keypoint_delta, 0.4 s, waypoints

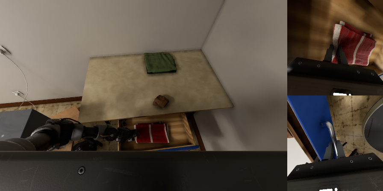R 105 897 54, -8 71 70, 8 71 -70, 12. L -54 897 222, 36 90 25, 92 -39 10, 16. Base. Head 0 58. Camera 1626, 0 85 53, 100 0 0

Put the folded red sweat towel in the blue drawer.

R501500498501508492499492509 L500478500506500501466509497 B500500501 E500500
